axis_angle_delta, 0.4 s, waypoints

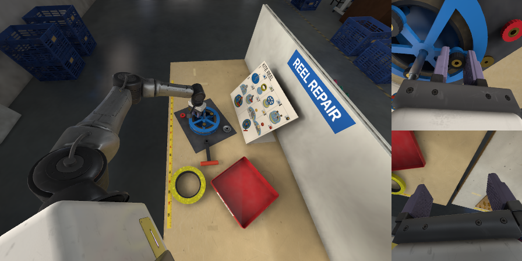R 400 -340 361, 0 0 -100, 0 -100 0, 94. L 519 452 68, 0 0 -100, -28 96 0, 27. Head 52 60. Camera 200 52 741, 30 39 -87, 79 -61 0

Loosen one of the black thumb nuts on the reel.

right position: 0.0 0.0 0.0; rotation: 0.02 -0.01 -1.00 0.3
left position: 0.0 0.0 0.0; rotation: 0.01 0.01 1.00 55.7; gripper: 0.0
head: -0.2 0.0
